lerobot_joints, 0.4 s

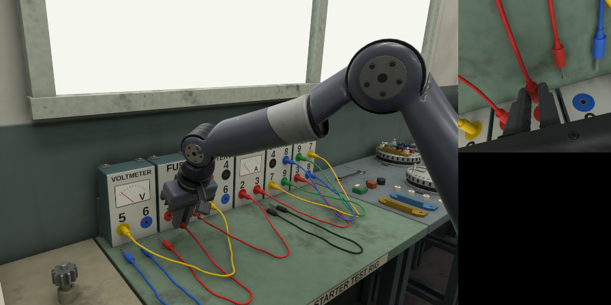R joints -34 46 65 -13 47 30, 605 323 48, 41 8 -91, -18 98 0, 12. Torso joints 388. Base. Camera -78 557 423, 85 -44 -28, -45 -89 3
{"j1.pos": -34.0, "j2.pos": 45.9, "j3.pos": 64.6, "j4.pos": -13.1, "j5.pos": 47.1, "j6.pos": 30.4, "grip.pos": 11, "t1.pos": 388.0, "forward.pos": 0.0, "left.pos": 0.0, "turn_left.pos": 0.0}

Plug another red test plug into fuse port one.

{"j1.pos": -33.1, "j2.pos": 48.3, "j3.pos": 60.2, "j4.pos": -11.8, "j5.pos": 49.5, "j6.pos": 28.5, "grip.pos": 0, "t1.pos": 388.0, "forward.pos": 0.0, "left.pos": 0.0, "turn_left.pos": 0.0}
